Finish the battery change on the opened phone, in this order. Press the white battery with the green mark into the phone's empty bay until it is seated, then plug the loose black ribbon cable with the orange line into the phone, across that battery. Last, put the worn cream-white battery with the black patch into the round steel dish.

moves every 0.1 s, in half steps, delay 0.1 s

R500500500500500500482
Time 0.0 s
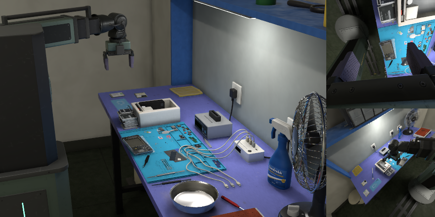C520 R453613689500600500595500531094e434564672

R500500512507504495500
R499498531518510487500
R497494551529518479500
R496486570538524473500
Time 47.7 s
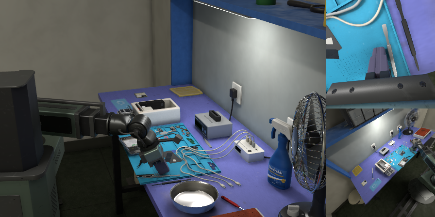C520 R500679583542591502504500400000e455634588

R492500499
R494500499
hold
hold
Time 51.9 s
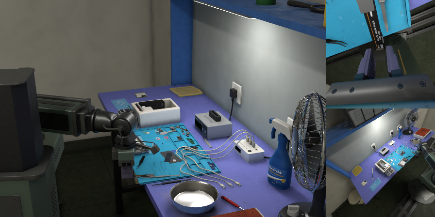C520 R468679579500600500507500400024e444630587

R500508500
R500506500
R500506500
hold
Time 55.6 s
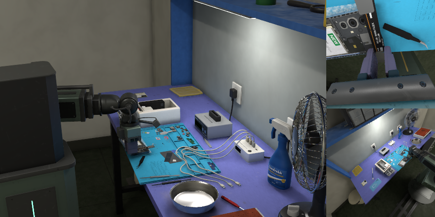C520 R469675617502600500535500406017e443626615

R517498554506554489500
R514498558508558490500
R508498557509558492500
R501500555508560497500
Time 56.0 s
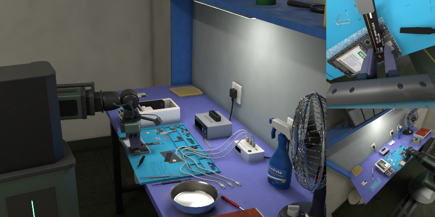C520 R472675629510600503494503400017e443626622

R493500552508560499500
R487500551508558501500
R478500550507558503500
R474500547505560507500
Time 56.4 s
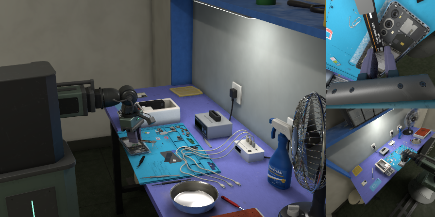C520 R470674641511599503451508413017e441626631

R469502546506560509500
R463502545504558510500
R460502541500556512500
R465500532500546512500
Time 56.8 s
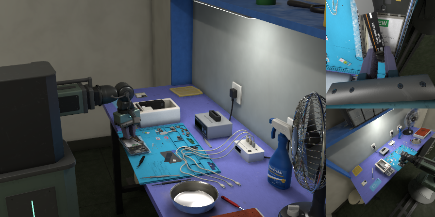C520 R463675651506600501418505444017e438626640

R472500523500532510500
R484500511499518506500
R496500503500506502500
hold
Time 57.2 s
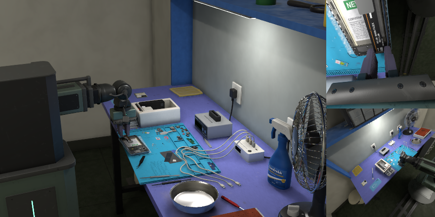C520 R458675655500600500407500462017e435626644

hold
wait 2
R500502500
R500506500
R500508500
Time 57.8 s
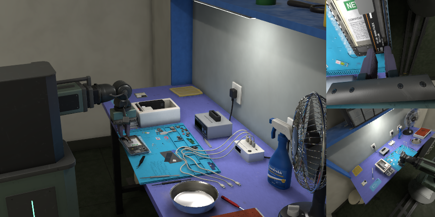C520 R458675655500600500407500462017e436626644

R500508500
R500508500
R500506500
R500506500
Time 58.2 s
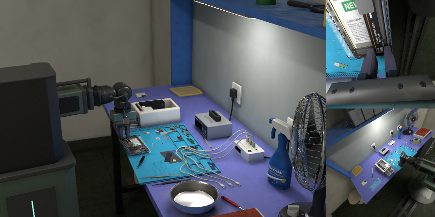C520 R458677655500600500408500462017e436628644

hold
R500502500
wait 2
R500502500500500500505
hold
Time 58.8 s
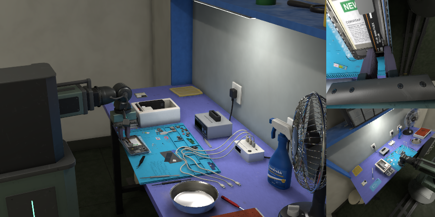C520 R458678655500600500408500462017e436629644

hold
hold
hold
hold
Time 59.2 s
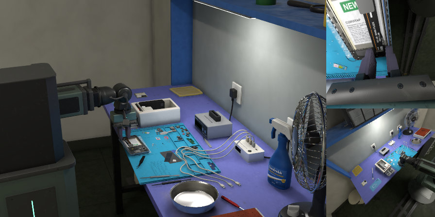C520 R458678655500600500408500462022e436629644

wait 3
R500496500
R500494500
R500494500
hold
hold
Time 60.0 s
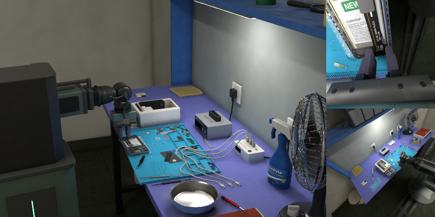C520 R458677655500600500408500462022e436628644

hold
R503500491500500500478
R507500483
R512500474
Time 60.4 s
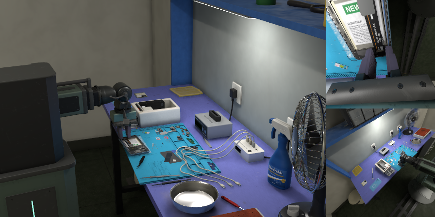C520 R458677654500600500408500462021e436628643

R515500469
R517500467
R515500467
R512500474
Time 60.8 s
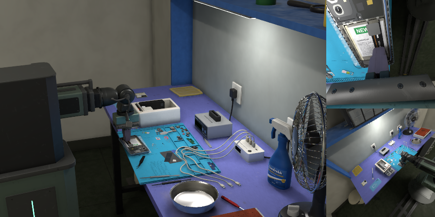C520 R462677647500600500407500462000e438628638

R509500480
hold
R502500498500498500500
R500500500
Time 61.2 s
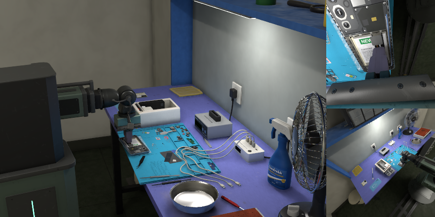C520 R463677643500600500408500462000e440628635

hold
hold
R500502500
R500504500
R500506500
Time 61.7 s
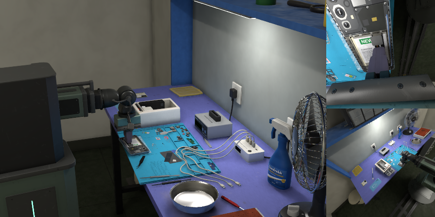C520 R463677643500600500408500461000e440628635

R500506500
R500506500
R500506500
hold
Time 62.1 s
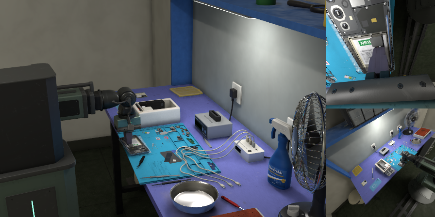C520 R463678643500600500408500461000e440629635

R502500500
hold
hold
hold
hold
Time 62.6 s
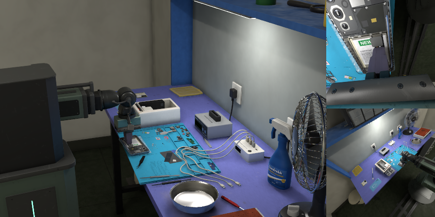C520 R463678643500600500408500461000e440630635

hold
hold
R500496500
R500484500e500484500
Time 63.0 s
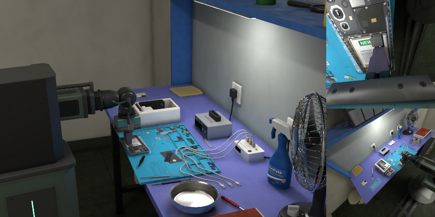C520 R463678643500600500408500461000e440630635

R500466500e500468500
R500452500e500458500
R500444500e500454500
R500444500e500456500
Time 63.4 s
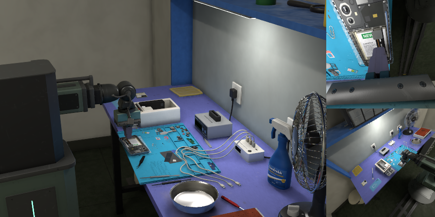C520 R463671643500600500408500461000e440623635

R500444500e500456500
R500450500e500456500
R500462500e500462500
hold
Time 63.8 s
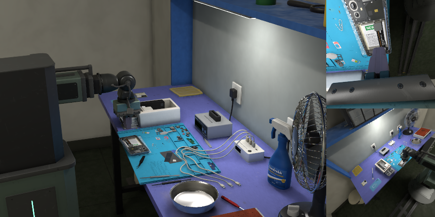C520 R463661643500600500408500461000e440613635

hold
hold
hold
R502500532502500502540
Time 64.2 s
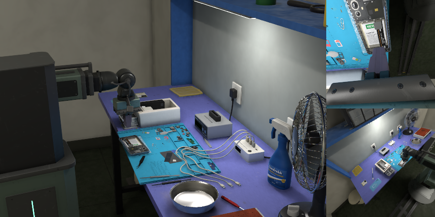C520 R463660643500600500408500461000e440611635

R502500569506502501540
R503500599511502502540
R502498619513502504540
R504498627513502504540
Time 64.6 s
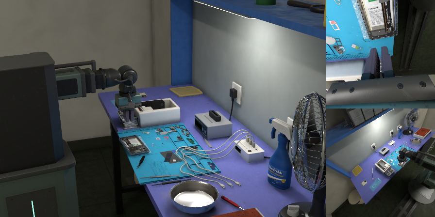C520 R464660660498600506407501462015e441611644

R504498627515502505540
R504496629515502505540
R504496629515502504500
R502496630515502504500
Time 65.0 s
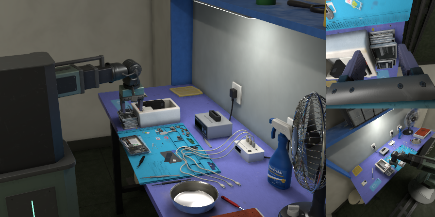C520 R464659688495599515407501464072e446611664

R502494630515502505500
R504494629515502505500
R504494627515502504500
R504494627515502504500
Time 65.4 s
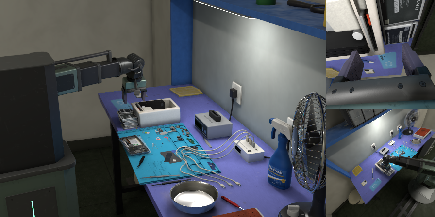C520 R465658716492597525406501466076e450611685

R504492629515502505500
R504492629513502506500
R502490630513502506500
R502490630515502505500
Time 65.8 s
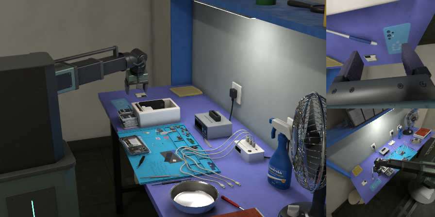C520 R465657744489593534406501467076e454611706

R504488627515502504500
R504488627515502504500
R504488629513502506500
R504488629513502506500
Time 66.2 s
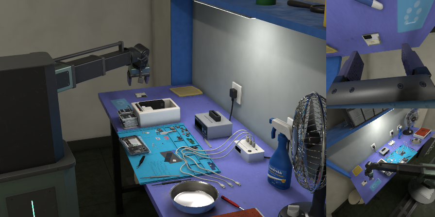C520 R466654772486589543405501469076e457611728

R503488623515502504500
R501490601513502504500
R502492573509502503500
R503494538
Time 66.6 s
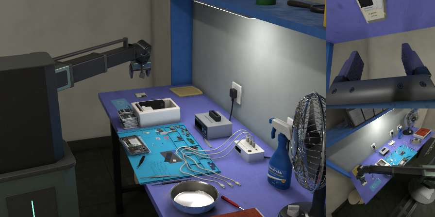C520 R467652796484585551405500470076e460611749

hold
R500498500
hold
R500500500
R500508500e500510500
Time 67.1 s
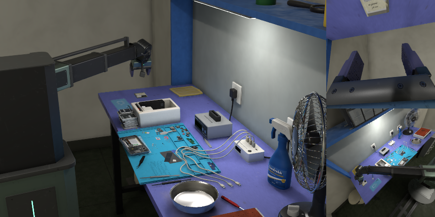C520 R467652799484584552405500470076e461611753

R500522500e500524500
R500538500e500536500
R500550500e500542502
R500556500e499544504
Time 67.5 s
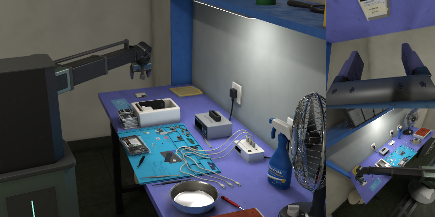C520 R467656799484584552405500470076e461615753

R500554500502500502500e501544504
R500554500e500544502
R500554500e500542502
R500552500e500542500
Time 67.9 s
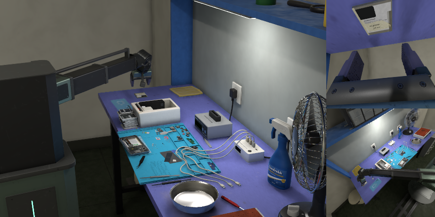C520 R467667799484585551404500470076e461626754

R500548500e500542498
R500538500e501542496
R500522500e501524496
hold
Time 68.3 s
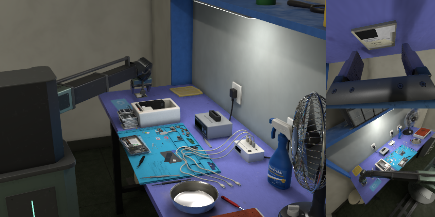C520 R467676799484584552405500470076e461635753

hold
hold
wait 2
R500502500
R500504500
